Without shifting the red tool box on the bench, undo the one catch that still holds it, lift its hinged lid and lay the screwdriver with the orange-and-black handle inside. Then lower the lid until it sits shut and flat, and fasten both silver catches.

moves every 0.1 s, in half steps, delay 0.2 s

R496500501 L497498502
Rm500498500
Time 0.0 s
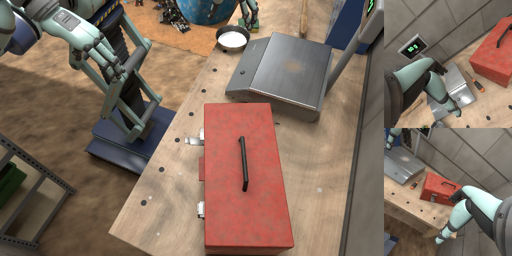C560 R441608356500600500591500459096t515488623i521606624m504606625r487607622e354604334 L522621408500600500409500540096t515512623i521394624m504394625r487393622e512590498

Ri498500500m500481499r500489501
Ri496500500m500456485r500458494
Ri495500500m502445462r502437467
Rm502460457r503450448
Ri498500500m502483470r502479458
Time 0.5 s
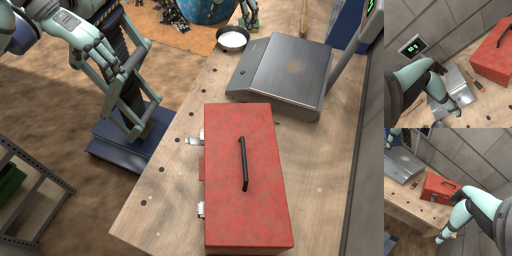C560 R441608356500600500591500459091t515488623i519605624m504583622r487589622e354604334 L522621408500600500409500540096t515512623i521394624m504394625r487393622e512590498

Rr501497480
Rm500499494r500499493
Ri499500500m500500495r500500495
R503508490498498497500t500503501i500496501
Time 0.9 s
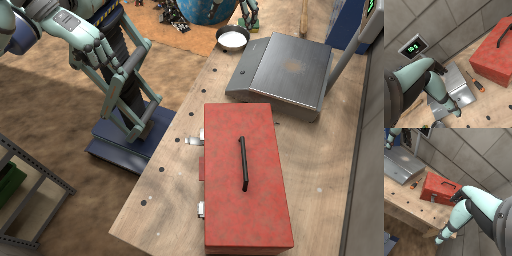C560 R441608356500600500591500459071t515488623i515605624m506543579r490540571e354604334 L522621408500600500409500540096t515512623i521394624m504394625r487393622e512590498

R514522472494496492500t500507501i500493501
R525538451490494487500t500510501i500491501
R535550433486492485500t500511500i500490500
R541558421484490482500t500510500i500490500
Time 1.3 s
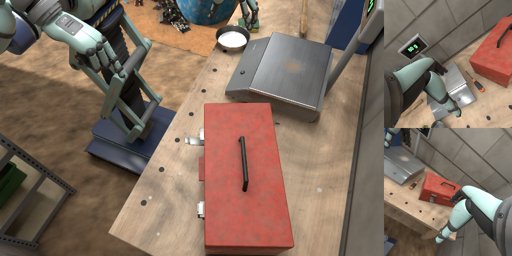C560 R443610354502600498592497460066t515491624i515601625m506543574r490540566e350604336 L522621408500600500409500540096t515512623i521394624m504394625r487393622e512590498

R546564418483490480500t500510500i500494500
R546566415483490480500t500506500i500494500 L498500501
R549566415483488480500t500505500i500495500
R546564415483490480500t500516499i501483499m500500498r500500498
